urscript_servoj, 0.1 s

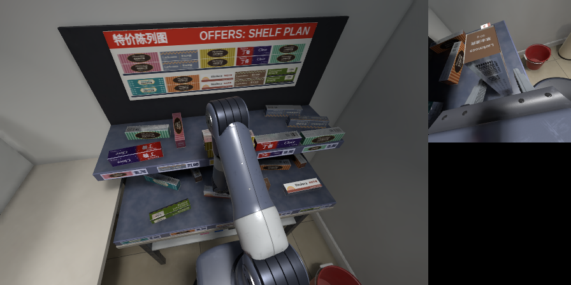R joints -9 62 110 -76 55 -10, 380 -129 95, 0 -80 -59, -100 0 1, 61. Torso joints 579. Base. Head -10 46. Camera 21 140 840, 69 -12 -72, -17 -99 0
servoj([-0.1543, 1.0815, 1.9252, -1.3208, 0.9610, -0.1679])
rq_move(113)
set_torso([0.579])
set_base([0.000, 0.000, 0.0000])
set_head([-0.1706, 0.7992])

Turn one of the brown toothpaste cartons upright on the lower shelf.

servoj([-0.1808, 1.1642, 1.8832, -1.3370, 1.0593, -0.1077])
rq_move(206)
